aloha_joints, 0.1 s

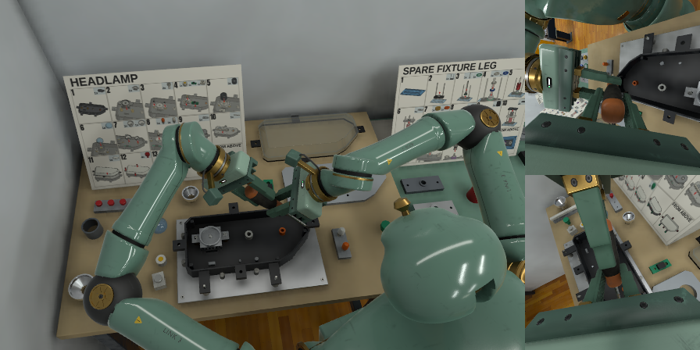R joints 126 17 -90 115 -118 67 -152, 473 102 163, 32 56 -76, 87 -49 1, 26. L joints 109 45 -72 94 -80 109 172, 487 127 191, -36 -62 -69, 34 60 -72, 35. Torso joints 170. Base. Camera 89 314 902, 52 -24 -82, -37 -93 4
[1.897, 0.793, -1.261, 1.647, -1.388, 1.907, 3.003, 0.32, 2.195, 0.294, -1.568, 2.005, -2.058, 1.165, -2.655, 0.24, 0.170, 0.000, 0.000, 0.000]

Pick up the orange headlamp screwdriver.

[1.896, 0.793, -1.261, 1.646, -1.388, 1.908, 3.003, 0.00, 2.195, 0.294, -1.568, 2.005, -2.058, 1.165, -2.655, 0.00, 0.170, 0.000, 0.000, 0.000]
